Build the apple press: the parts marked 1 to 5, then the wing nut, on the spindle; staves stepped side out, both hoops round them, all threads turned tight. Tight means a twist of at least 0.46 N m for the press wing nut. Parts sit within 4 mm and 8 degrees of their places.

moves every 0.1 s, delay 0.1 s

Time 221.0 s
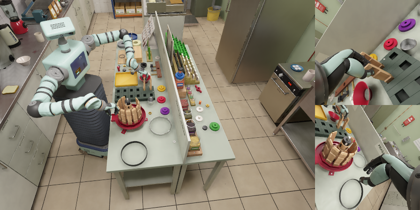C548 R432720430501600500585500552019t512524604i517555605m503555605e341683407 L471765569500600500401501489006t513469604i518451606m503450605e425689631

L499487501i499510496m500505498
L499477501
L498471501
L498469499500501500500
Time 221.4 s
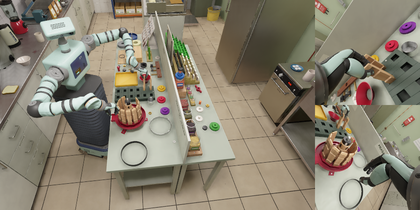C548 R432720430501600500585499552019t512524604i517555605m503555605e341683407 L471758569501600500401501489006t512469604i517451605m503451605e424687632

L496475491501507500500
L494483484501513499500
L493488480501516498500
L493491479501518498500e502497496
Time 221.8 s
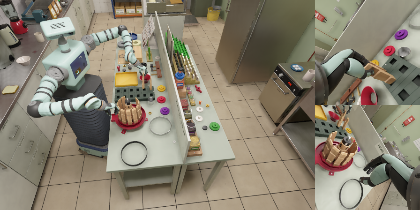C548 R432720430501600500585499552019t512524604i517555605m503555605e341683407 L469749563502600501400502505006t512469604i517451605m503451605e424681632

L493492480500518499500e502498495
L493493481500518499500e501498498
L493493482500518498500
L493494483500518498500t501487496
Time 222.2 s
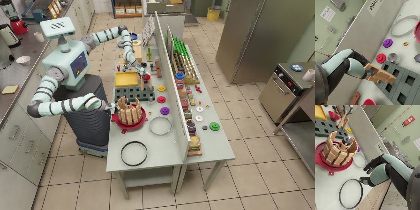C548 R432720430501600500585499552019t512524604i517555605m503555605e341683407 L467746554505600501406504533006t512469604i517451605m503451605e424680630

L493495484500518499500
L494495485500518499500
L495494485499518498500
L494494485499518498500
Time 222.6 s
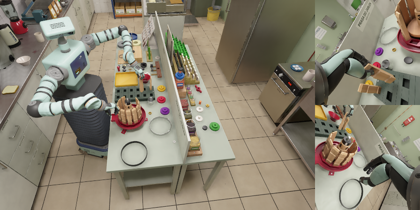C548 R432720430501600500585500552019t512524604i517555605m503555605e341683407 L465744546508600500418506557006t512469605i517452605m503451605e425681630

L493495485499518498500
L494495485499518498500
L494495486499518499500
L494495486500518499500
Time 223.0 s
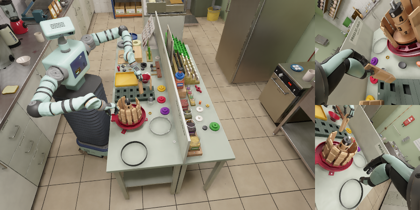C548 R432720430501600500585499552019t512524604i517555605m503555605e341683407 L463743539510599497437509577006t512469605i517452605m503451605e426681628

L493495486500518498500
L494495486499518498500
L493496485498518499500
L493496485499518499500
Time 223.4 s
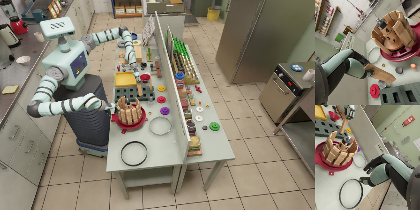C548 R432720430501600500585499552019t512524604i517555605m503555605e341683407 L460741532510599493461511591006t512469605i517452605m503451605e427680625

L494497486499518498500
L494497485498518498500t500487495i500509497
L494497485498518499500
L494497484499518499500
